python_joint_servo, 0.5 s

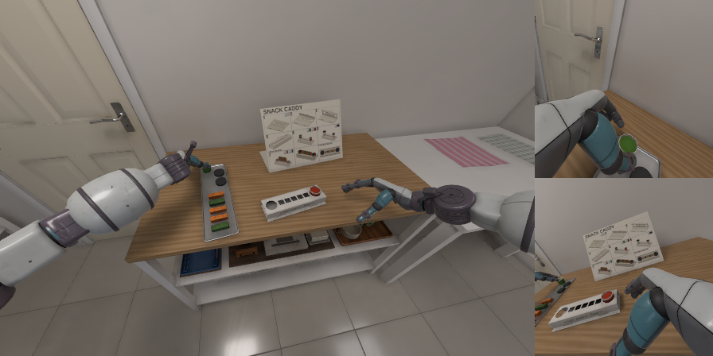R joints 112 103 -115 120 139 -9 -6, 529 -435 885, 20 74 -64, 96 -27 0, 119, tips 21 -14 152, 30 128 154, 6 130 155. L joints 89 37 -74 91 17 -56 126, 935 97 870, 48 -53 -70, -74 -67 0, 36, tips 22 -19 153, 22 -97 155, 8 -54 93. Torso joints 431. Camera 218 -22 1389, 70 -20 -68, -27 -96 0
right.servo_j([1.952, 1.802, -2.016, 2.098, 2.424, -0.160, -0.106])
right.gripper.move(0.119)
right.move_thumb(0.021, -0.014, 0.152)
right.move_index(0.030, 0.128, 0.154)
right.move_middle(0.006, 0.130, 0.155)
left.servo_j([1.549, 0.641, -1.300, 1.580, 0.302, -0.975, 2.202])
left.gripper.move(0.036)
left.move_thumb(0.022, -0.019, 0.153)
left.move_index(0.022, -0.097, 0.155)
left.move_middle(0.008, -0.054, 0.093)
torso.move(0.431)

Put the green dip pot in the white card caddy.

right.move_index(0.030, 0.129, 0.154)
right.move_middle(0.006, 0.130, 0.154)
left.servo_j([1.531, 0.605, -1.298, 1.530, 0.275, -0.954, 2.206])
left.move_index(0.022, -0.096, 0.155)
left.move_middle(0.008, -0.055, 0.092)
